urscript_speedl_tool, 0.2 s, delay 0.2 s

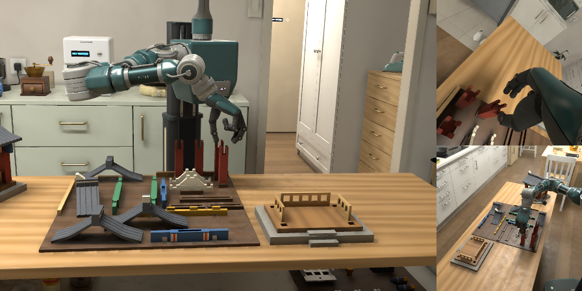R 30 326 1343, -1 100 0, 99 1 12, 36, tips 14 21 125, 24 72 126, 7 72 125, -10 40 66, -22 39 59. Base. Camera 480, 1 25 97, 100 -3 0

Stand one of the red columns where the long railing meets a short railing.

speedl(in_tool([0.000, 0.001, 0.112, 0.01, 0.01, 0.00]), a=5)
rq_move(161)
set_thumb([0.000, 0.000, 0.000])
set_index([0.000, 0.000, 0.000])
set_middle([0.000, 0.000, 0.000])
set_ring([0.000, 0.000, 0.000])
set_little([0.000, 0.000, 0.000])
set_base([0.000, 0.000, 0.00])
